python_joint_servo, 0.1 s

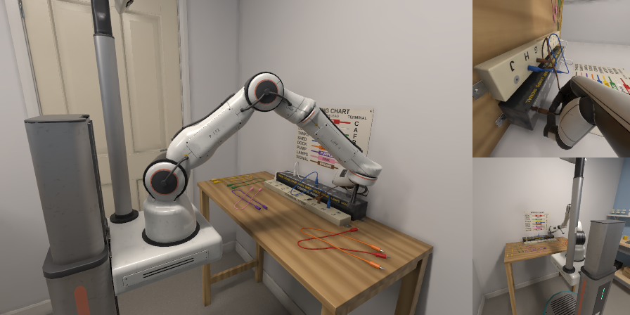R joints 23 42 88 -78 -64 7, 823 -110 103, 84 -1 -55, 2 100 1, 0, tips 24 54 153, 26 78 155, 9 62 97, -14 59 86, -31 57 79. Torso joints 556. Base. Camera -81 -642 472, 48 84 -24, 87 -49 1
arm.servo_j([0.409, 0.741, 1.532, -1.362, -1.125, 0.122])
arm.gripper.move(0.000)
arm.move_thumb(0.024, 0.054, 0.153)
arm.move_index(0.026, 0.078, 0.155)
arm.move_middle(0.009, 0.062, 0.097)
arm.move_ring(-0.014, 0.059, 0.086)
arm.move_little(-0.031, 0.057, 0.079)
torso.move(0.556)
base.move(0.000, 0.000, 0.000)

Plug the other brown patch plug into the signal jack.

arm.servo_j([0.409, 0.742, 1.534, -1.355, -1.127, 0.114])
arm.gripper.move(0.006)
arm.move_thumb(0.025, 0.046, 0.155)
arm.move_index(0.025, 0.087, 0.157)
arm.move_middle(0.009, 0.062, 0.100)
arm.move_ring(-0.014, 0.058, 0.089)
arm.move_little(-0.030, 0.056, 0.085)
